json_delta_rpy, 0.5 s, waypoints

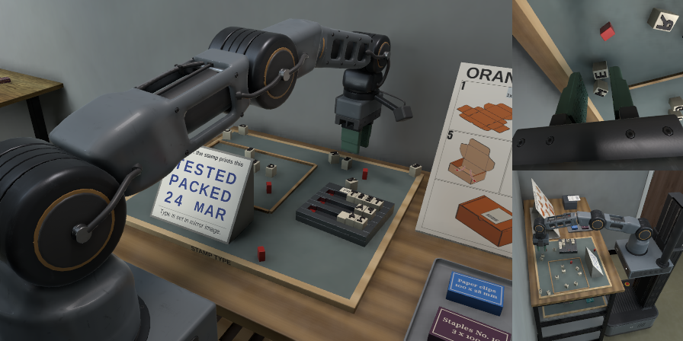R 696 -89 75, 0 0 -100, -99 15 0, 29. Base. Camera -141 -353 469, 75 45 -47, 52 -86 0

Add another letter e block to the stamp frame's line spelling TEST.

{"arm": {"position": {"x": -1.5, "y": 0.4, "z": -39.8}, "rotation": {"roll": 0.0, "pitch": 0.1, "yaw": 1.6}}, "base": {"forward": 0.1, "left": 0.0, "turn_left": 0.0}}
